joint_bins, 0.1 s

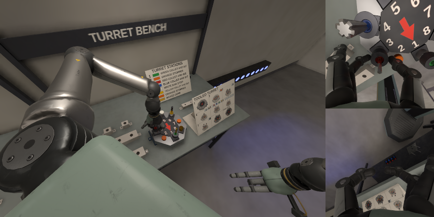R joints 111 60 -123 134 -70 0 40, 372 -264 202, -3 5 -100, -51 86 6, 18, tips 0 -19 129, 23 102 129, 0 17 131, -23 102 129. L joints 97 56 -121 124 -66 -11 -101, 397 274 124, 0 0 -100, 26 -97 0, 40, tips 0 29 145, 23 -81 144, 0 -29 147, -23 -85 142. Torso joints 850. Base. Head 32 50. Camera 120 41 752, 54 35 -77, 54 -84 0

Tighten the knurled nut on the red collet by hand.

128 128 128 128 128 128 128 37 128 128 128 128 128 128 128 128 128 128 128 128 125 129 132 128 126 127 163 92 128 128 128 128 128 128 128 128 128 128 128 128 128 128 128 128 128 128
